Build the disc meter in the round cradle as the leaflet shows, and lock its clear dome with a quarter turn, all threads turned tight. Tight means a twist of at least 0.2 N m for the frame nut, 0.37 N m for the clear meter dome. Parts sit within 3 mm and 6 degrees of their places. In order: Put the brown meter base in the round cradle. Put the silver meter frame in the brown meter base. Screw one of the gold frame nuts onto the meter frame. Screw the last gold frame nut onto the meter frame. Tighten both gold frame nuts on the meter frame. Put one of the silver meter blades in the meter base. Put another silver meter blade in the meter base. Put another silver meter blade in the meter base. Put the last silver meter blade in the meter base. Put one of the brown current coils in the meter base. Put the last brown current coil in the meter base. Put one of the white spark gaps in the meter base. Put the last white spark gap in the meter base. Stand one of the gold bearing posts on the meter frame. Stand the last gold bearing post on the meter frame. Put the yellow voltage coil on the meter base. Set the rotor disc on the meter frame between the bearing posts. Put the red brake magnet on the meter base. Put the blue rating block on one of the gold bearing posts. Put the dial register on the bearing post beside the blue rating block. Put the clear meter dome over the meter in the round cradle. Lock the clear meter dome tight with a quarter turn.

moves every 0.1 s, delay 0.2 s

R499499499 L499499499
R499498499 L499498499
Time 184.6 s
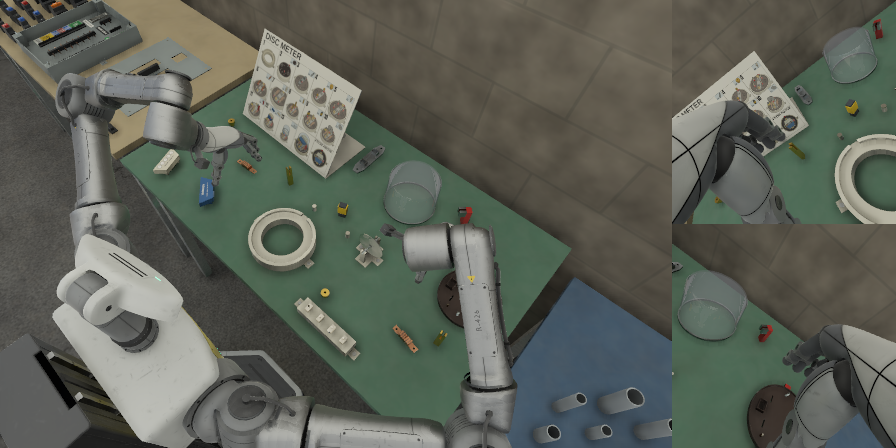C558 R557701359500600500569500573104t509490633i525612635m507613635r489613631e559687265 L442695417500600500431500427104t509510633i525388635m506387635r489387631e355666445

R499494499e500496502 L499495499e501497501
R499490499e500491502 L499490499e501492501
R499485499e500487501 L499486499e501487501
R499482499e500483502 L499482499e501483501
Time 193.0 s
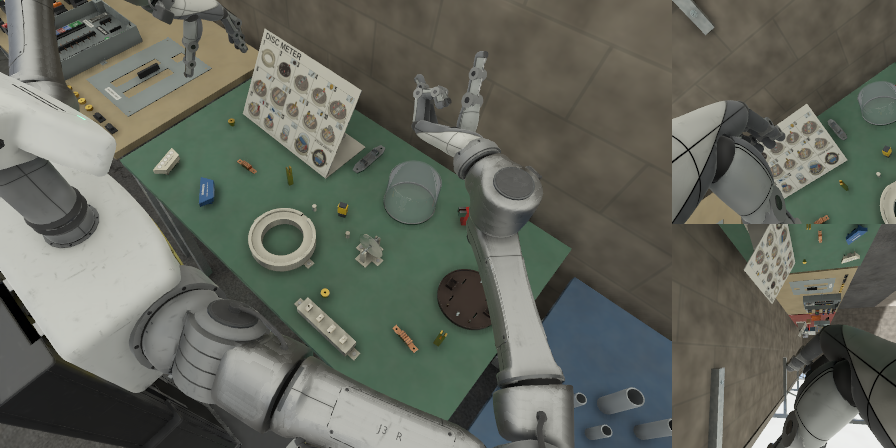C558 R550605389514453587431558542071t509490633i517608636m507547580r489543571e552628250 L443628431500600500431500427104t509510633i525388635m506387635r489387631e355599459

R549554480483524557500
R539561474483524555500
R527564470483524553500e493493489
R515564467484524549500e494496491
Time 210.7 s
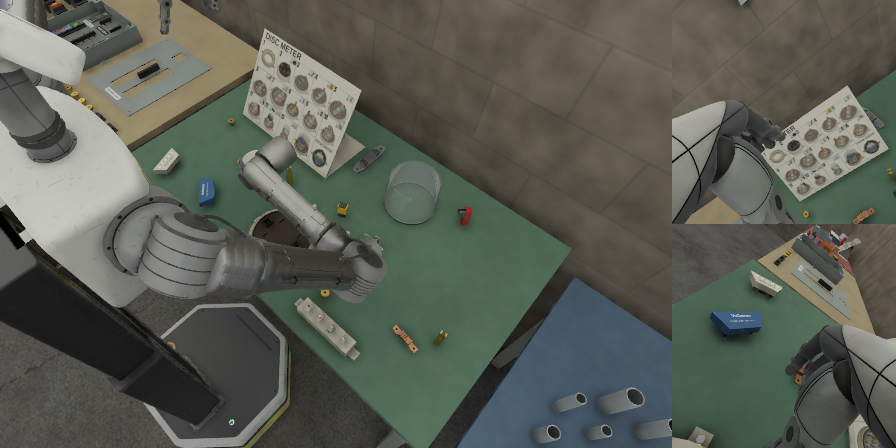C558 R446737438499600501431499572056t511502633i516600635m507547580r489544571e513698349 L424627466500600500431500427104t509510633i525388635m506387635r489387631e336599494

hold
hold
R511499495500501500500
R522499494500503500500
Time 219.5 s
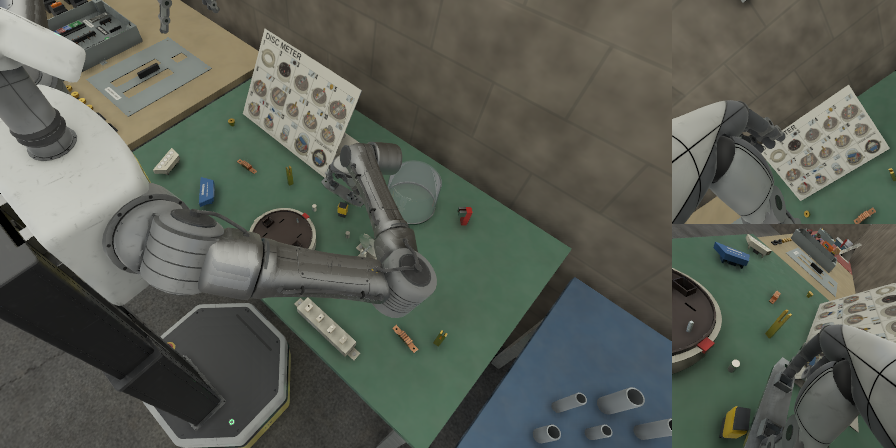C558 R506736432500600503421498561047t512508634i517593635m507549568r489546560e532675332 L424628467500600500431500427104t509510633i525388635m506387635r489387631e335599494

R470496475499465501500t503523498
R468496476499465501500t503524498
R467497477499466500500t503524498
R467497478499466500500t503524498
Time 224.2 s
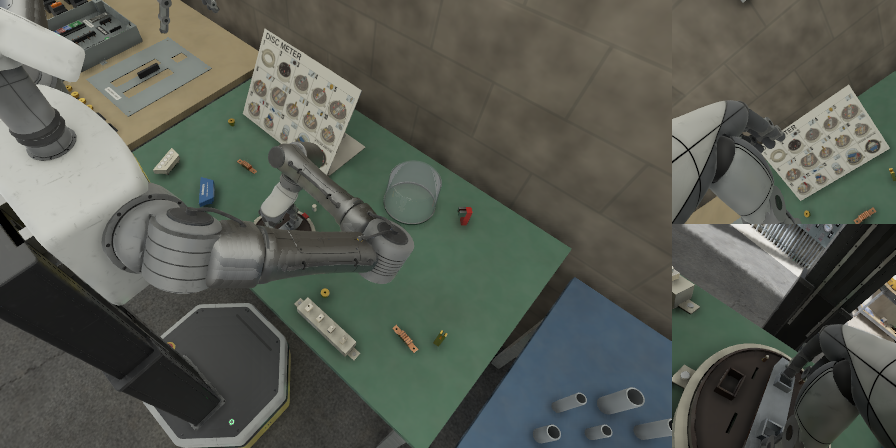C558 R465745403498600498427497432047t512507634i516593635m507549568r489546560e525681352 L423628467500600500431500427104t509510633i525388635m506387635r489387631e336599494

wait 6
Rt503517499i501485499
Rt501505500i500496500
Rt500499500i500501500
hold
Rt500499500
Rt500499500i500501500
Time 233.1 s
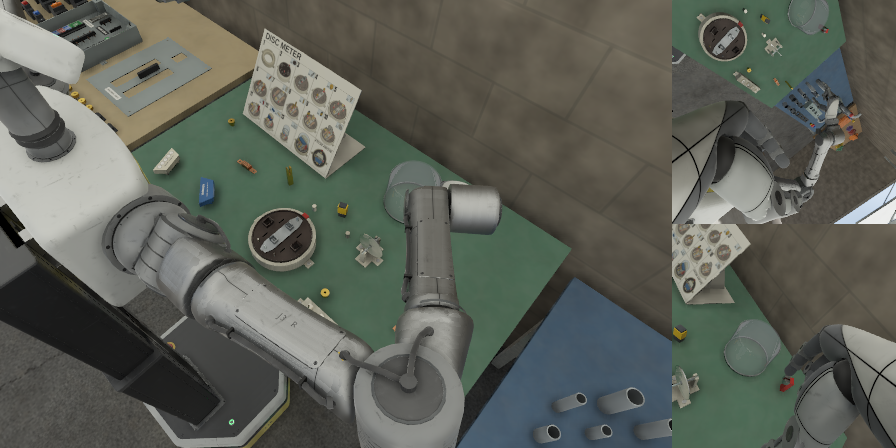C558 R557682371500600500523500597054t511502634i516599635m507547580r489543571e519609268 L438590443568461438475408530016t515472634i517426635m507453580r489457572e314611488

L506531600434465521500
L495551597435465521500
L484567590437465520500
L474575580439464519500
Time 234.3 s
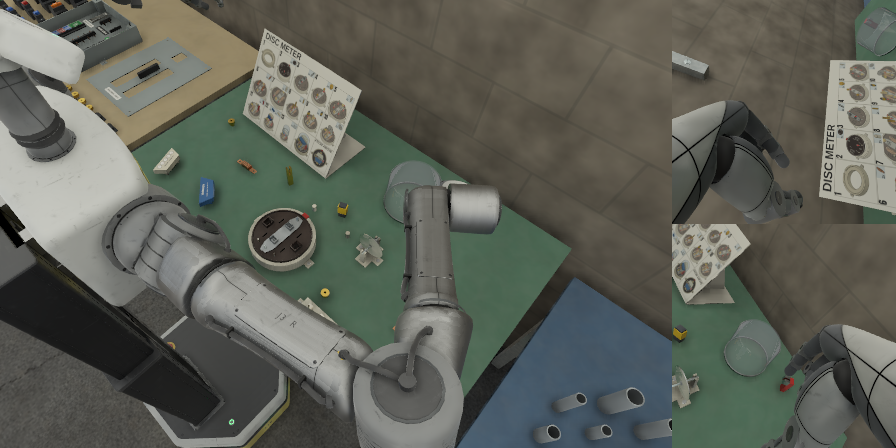C558 R557682371500600500523500597054t511502634i516599635m507547580r489543571e519610268 L415661531528586543404526511016t515472634i517426635m507453580r489457572e298610477

L474527485480487509500
L480519487485490507500
L487511491490493505500
L493504495495497503500
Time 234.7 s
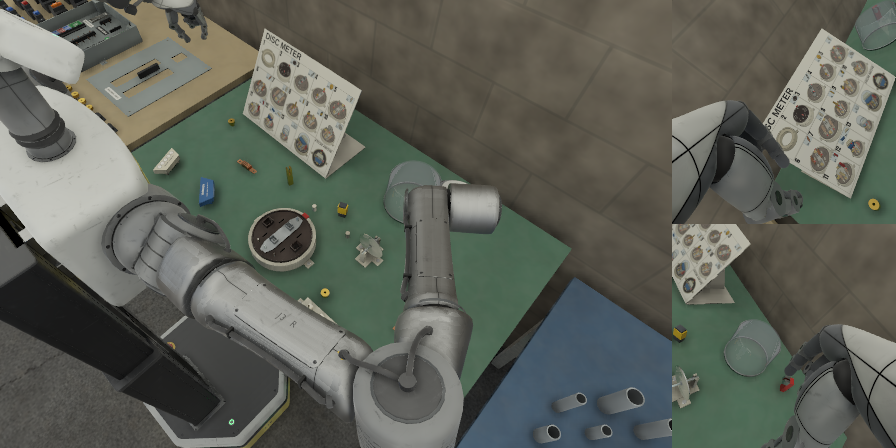C558 R557682371500600500523500597054t511502634i516599635m507547580r489543571e519610268 L401679524505599509403507478016t515472634i517426635m507453580r489457572e297608475

hold
hold
hold
hold
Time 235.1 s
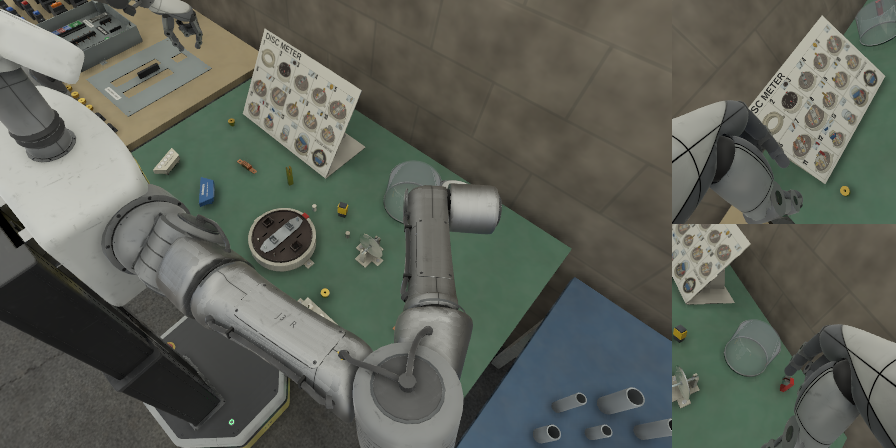C558 R557682371500600500523500597054t511502634i516599635m507547580r489543571e519610268 L397682521500600500404500471016t515472634i517426635m507453580r489457572e297608475

hold
L500499499
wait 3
L502509499500499500500
L504520499
L506531500e504528512
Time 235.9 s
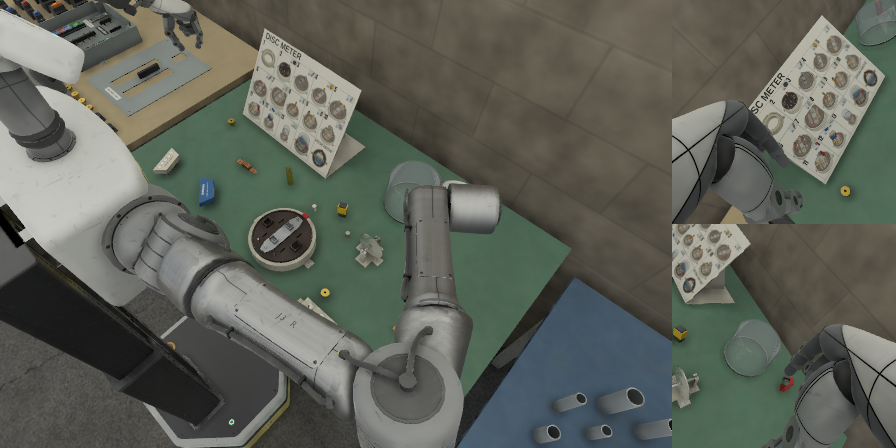C558 R557682371500600500523500597054t511502634i516599635m507547580r489543571e519610268 L397682522500600500404500471016t515472634i517426635m507453580r489457572e297608475

L508539501e506535514
L509545501
L511547501
L511549501500499500500
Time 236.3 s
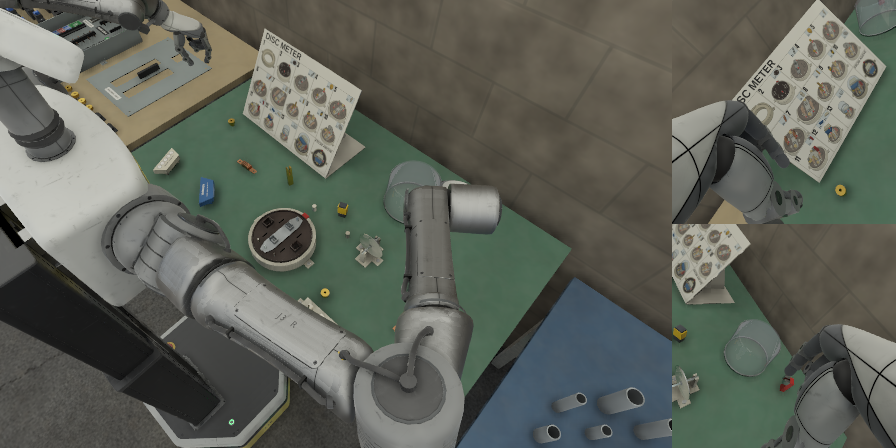C558 R557682371500600500523500597054t511502634i516599635m507547580r489543571e519609268 L401697522500600500404500471016t515472634i517426635m507453580r489457572e299618480

L511549500
L510549500
L511548501
L510547501501499500500
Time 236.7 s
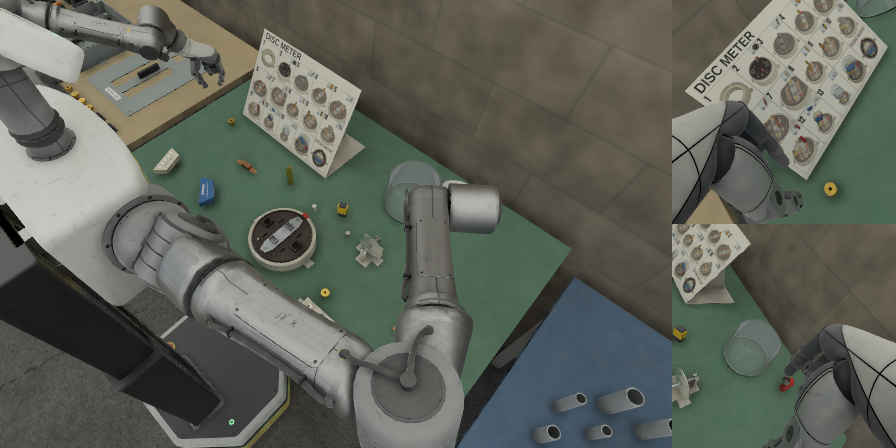C558 R557682371500600500523500597054t511502634i516599635m507547580r489543571e519609268 L406718523500600499405499470016t515472634i517426635m507453580r489457572e304637485

L509543501
L507537500
L506531500
L504523500
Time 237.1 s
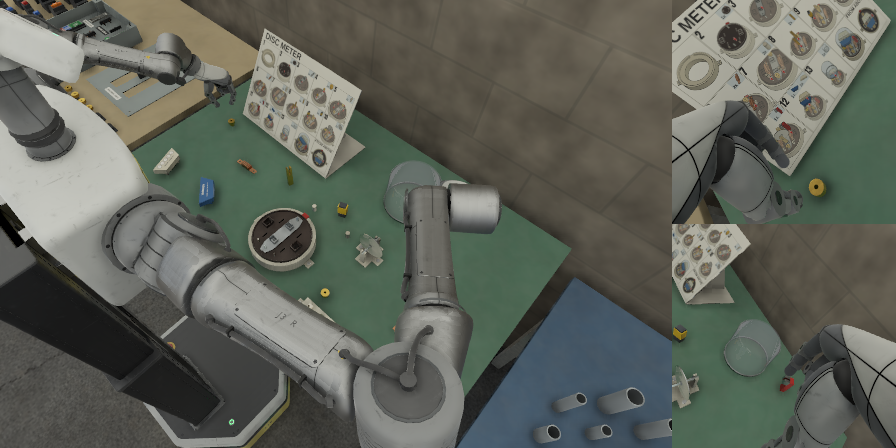C558 R557682371500600500523500597054t511502634i516599635m507547580r489543571e519609268 L410738523499600499405499469016t515472634i517426635m507453580r489457572e309655486

L502516500
L500508500
hold
hold
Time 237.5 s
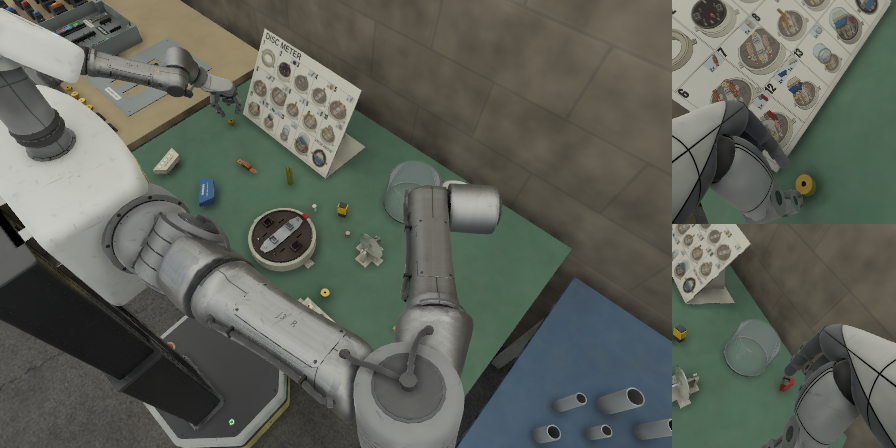C558 R557682371500600500523500597054t511502634i516599635m507547580r489543571e519609268 L412748523500600499405499469016t515472634i517426635m507453580r489457572e313663485

L500505497
L500511495500500499500
L499514495
L499512498t501497500i500502500
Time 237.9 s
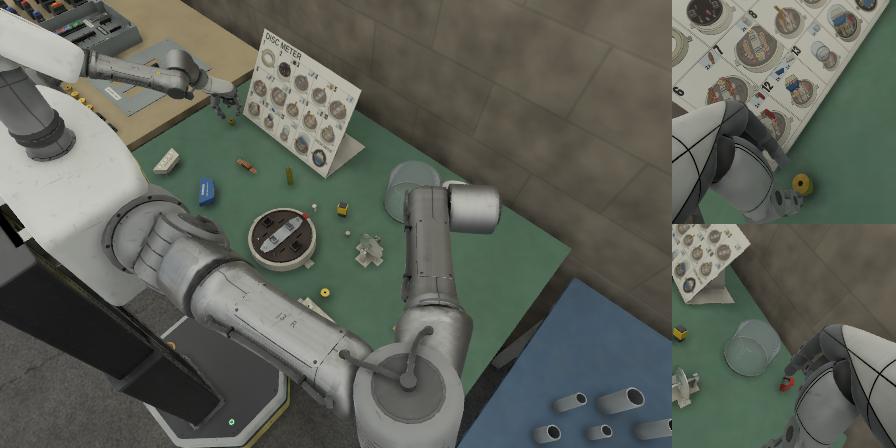C558 R557682371500600500523500597054t511502634i516599635m507547580r489543571e519609268 L412750523500600500405500469016t515472634i517426635m507453580r489457572e313665485

L500507499t501494500i500505500
hold
L499500499t501495500i500505500
L499500499t500499500i500505500
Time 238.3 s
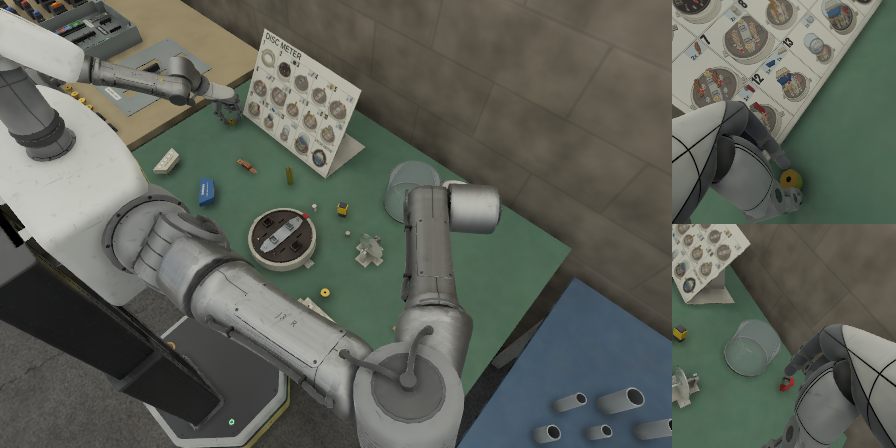C558 R557682371500600500523500597054t511502634i516599635m507547580r489543571e519609268 L412754522500600500405500469011t515468634i517429636m507453580r489457572e314669484

L499501499t500497499i500504499
Lt501490497i502510497m500500497r500500497
Lt501483495i502515495
L499498500t501483495i502515495m500500496r500500497
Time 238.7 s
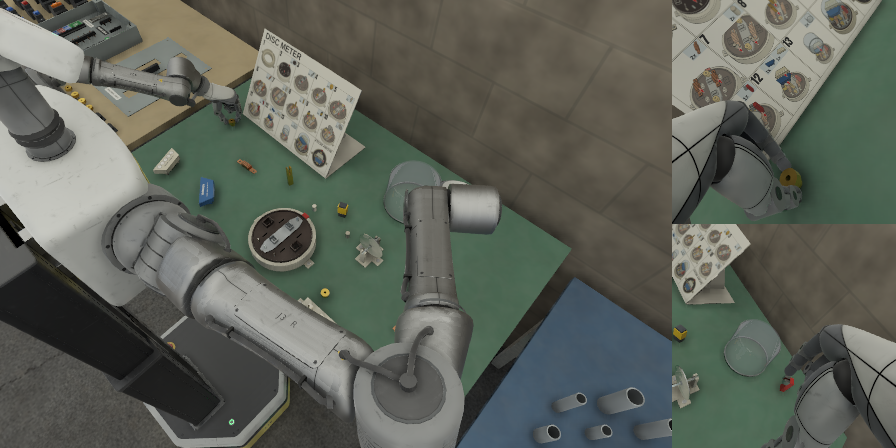C558 R557682371500600500523500597054t511502634i516599635m507547580r489543571e519609268 L412754522500600500405500469009t516467634i517432636m507453580r489456571e314669483

L499492500t501482495i502516495m500500497r500500497
L499487499t502483495m500500497r500500497
L499490499t502483495m500500497r500500497
L500495499t501483494i503517494m500500497r500500497
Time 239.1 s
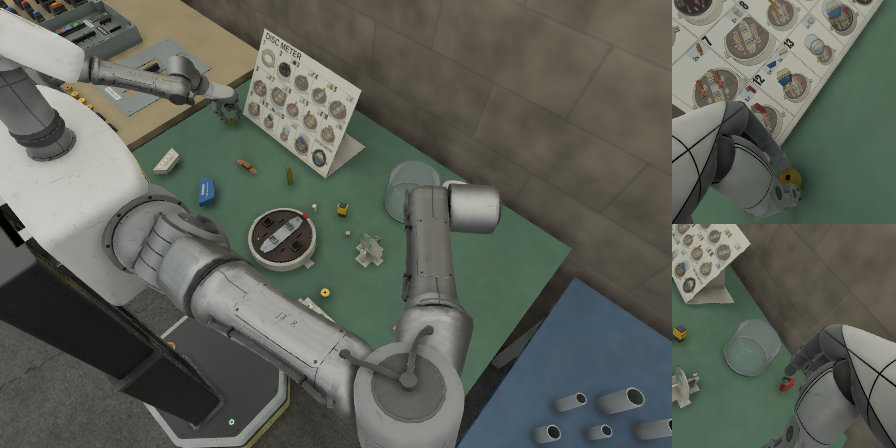C558 R557682371500600500523500597054t511502634i516599635m507547580r489543571e519609268 L412752522500600500405500469007t516465634i516433635m507453576r489456567e313668484

Lt501483494m500500497r500499497
Lt501483494m500500497r500499497
L500499498t501483495m500500497r500499497
L504498491t501483495m500500497r500499498
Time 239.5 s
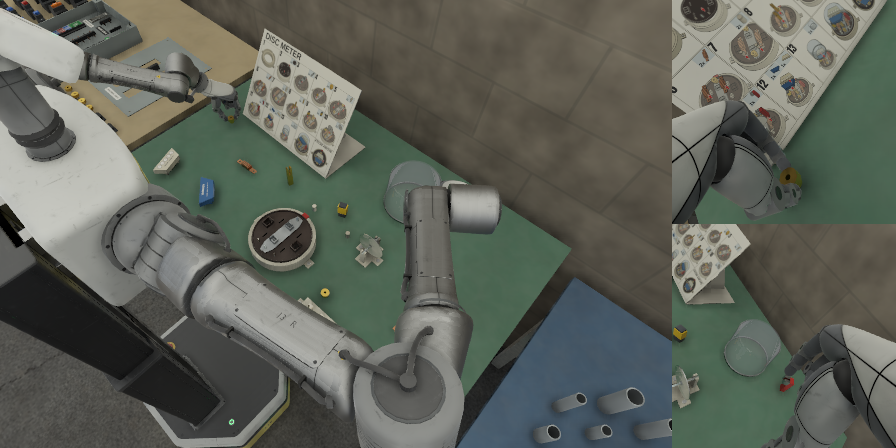C558 R557682371500600500523500597054t511502634i516599635m507547580r489543571e519609268 L412751522500600500405500469007t516465634i517433635m507453572r489456563e313667484

L510496482t501483495m500499497
L516494471500501500500t501483495r500498499
L520493463t501483495
L524492458500502500500t501483495
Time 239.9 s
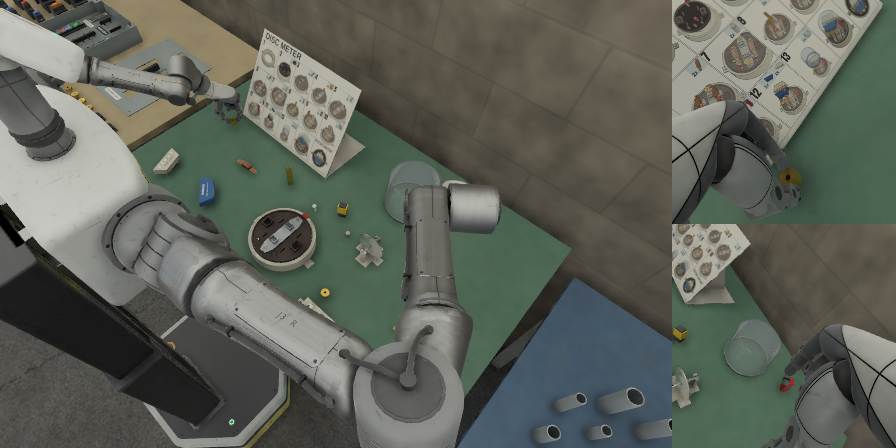C558 R557682371500600500523500597054t511502634i516599635m507547580r489543571e519609268 L415750517500600500405500469007t516466634i517433635m507452568r489455561e313668483

L525492455500502500500t501483495i502516495
L526492454500502500500t501483495
L526492454500503500500t501483495e517521497
L526492455500503500500t501483494e520521498
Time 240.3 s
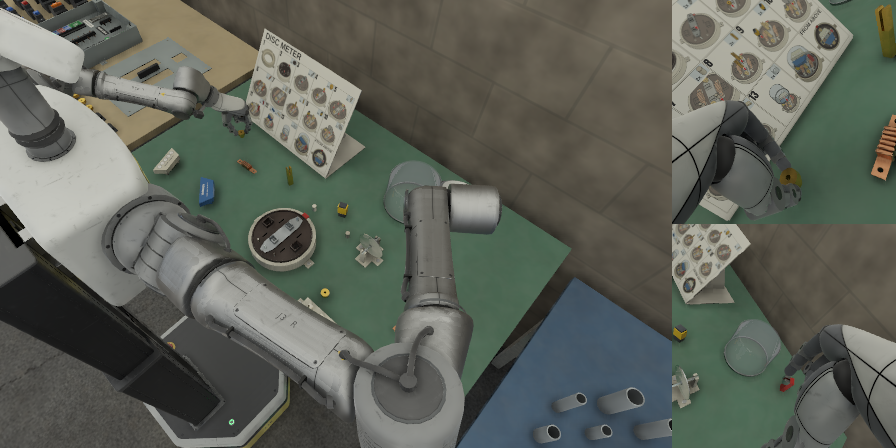C558 R557682371500600500523500597054t511502634i516599635m507547580r489543571e519609268 L426747499500600500404500472008t516466634i516433635m507452568r489453560e315677480

L526492455500502500500t501483494i503517494e523522497
L526492454500502499500t501483494
L526492455500503499500t501484495
L525492455500503500500t501484495
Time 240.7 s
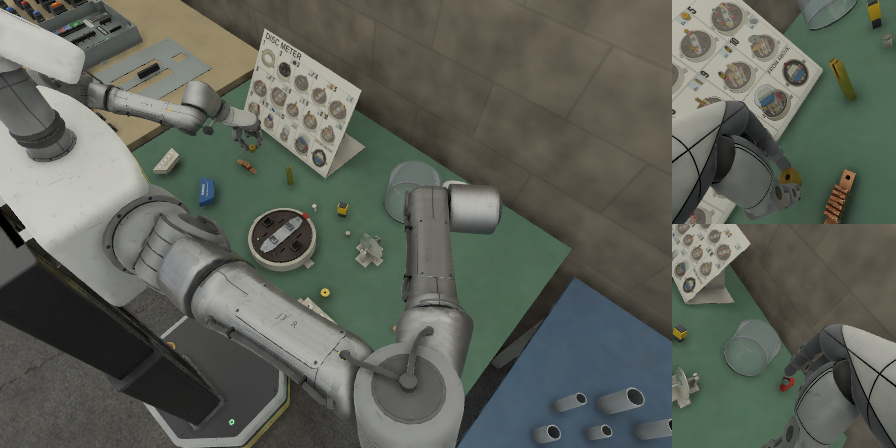C558 R557682371500600500523500597054t511502634i516599635m507547580r489543571e519610268 L437743479500600501403500475007t516465634i517432635m507452568r489453560e323686479

L525492455499503500500t501483495
L525492455t501483495
L525492455500502500500t501483495
L525491455500503500500t501483495
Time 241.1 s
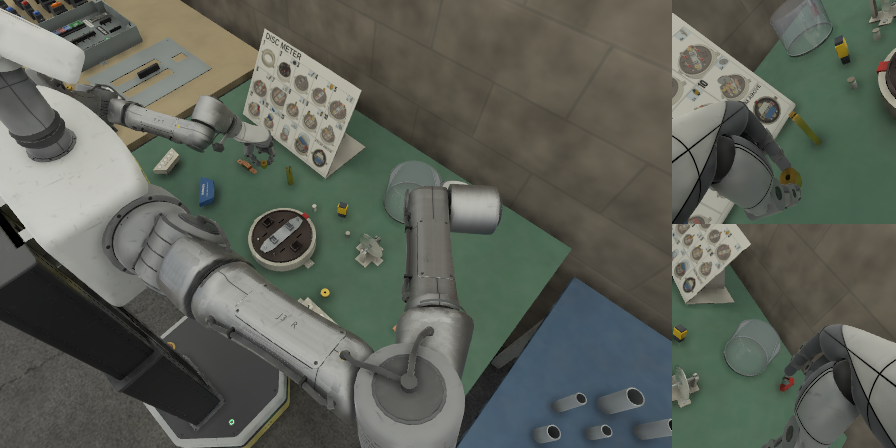C558 R557682371500600500523500597054t511502634i516599635m507547580r489543571e519609268 L449740460501600500402501479007t516466634i517433635m507452568r489453560e336697475

L525491455500503500500t501483495
L525493455500503500500t501483495e543515486
L525494455t501483495e544513484
L524495457500502499500t501483495
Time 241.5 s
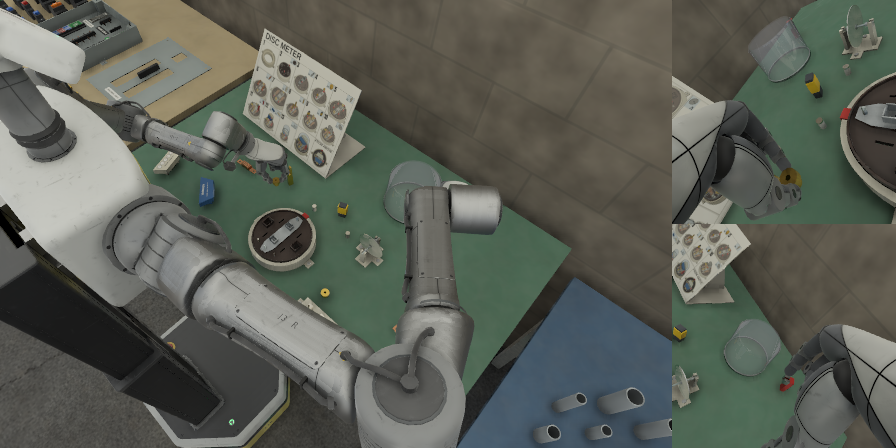C558 R558682371500600500523500597054t511502634i516599635m507547580r489543571e519609268 L460737440500600501402500482008t516466634i517433635m507452568r489453560e353706469

L522497459500502499500t501483495
L519500465500502500500t501483495
L516502471t501483495
L510506481t501483495
